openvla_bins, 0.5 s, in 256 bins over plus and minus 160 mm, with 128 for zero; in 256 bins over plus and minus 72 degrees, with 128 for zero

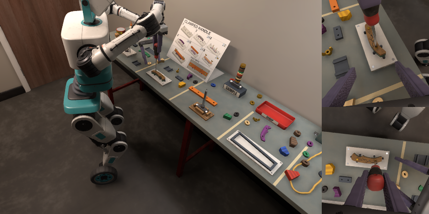R -24 -365 1362, -5 72 69, -61 -57 55, 33. L -58 -320 1502, 22 95 21, -89 28 -35, 90. Base. Camera 889, 5 -72 -70

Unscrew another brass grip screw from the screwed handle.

126 128 128 133 52 54 0 128 128 128 128 128 128 180 128 128 128
